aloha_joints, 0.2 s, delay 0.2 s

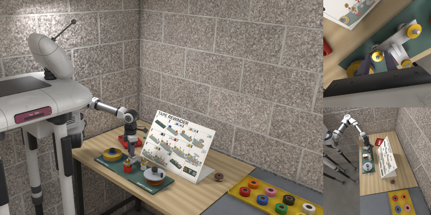R joints -64 101 95 129 85 78 -41, 616 -4 82, 1 -1 -100, -40 -92 0, 38. Torso joints 643. Base. Camera -472 -1221 996, 69 63 -36, 68 -73 3
[-1.111, 1.769, 1.661, 2.251, 1.475, 1.368, -0.711, 0.35, 0.643, 0.000, 0.000, 0.000]

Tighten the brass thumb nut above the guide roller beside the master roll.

[-1.108, 1.808, 1.678, 2.251, 1.454, 1.330, -1.652, 0.35, 0.643, 0.000, 0.000, 0.000]
